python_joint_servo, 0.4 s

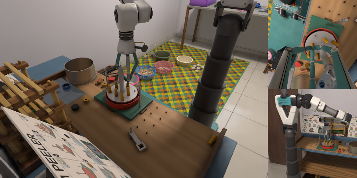R joints 27 64 -62 127 52 -81 72, 380 -290 121, 0 -1 -100, 98 -21 0, 2, tips 0 -7 199, 6 4 199, -7 4 198. Torso joints 539. Base. Camera 866 172 567, -60 -53 -60, -65 76 -2
arm.servo_j([0.475, 1.120, -1.081, 2.213, 0.906, -1.417, 1.248])
arm.gripper.move(0.002)
arm.move_thumb(0.000, -0.007, 0.199)
arm.move_index(0.006, 0.004, 0.199)
arm.move_middle(-0.007, 0.004, 0.198)
torso.move(0.539)
base.move(0.000, 0.000, 0.000)

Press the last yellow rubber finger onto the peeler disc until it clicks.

arm.servo_j([0.505, 0.991, -1.115, 2.314, 0.855, -1.571, 1.375])
arm.gripper.move(0.039)
arm.move_thumb(0.000, -0.028, 0.200)
arm.move_index(0.024, 0.014, 0.199)
arm.move_middle(-0.024, 0.014, 0.199)
